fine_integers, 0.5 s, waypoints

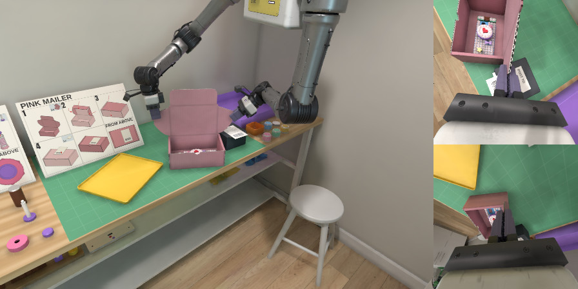R 441 -186 184, -12 1 -99, -11 -99 0, 2. L 107 -124 166, 73 -19 -65, -25 -97 0, 2. Base. Camera 557 866 664, -30 -80 -51, -94 34 3
44121,-18574,18448,-31241,1679,1930,230,10697,-12394,16588,27439,-3487,12542,224,0,0,0

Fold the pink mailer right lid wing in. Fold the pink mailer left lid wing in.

43840,-16376,18485,-31250,-4182,1919,0,11847,-9989,16615,25248,-8075,11515,34,0,4,-4
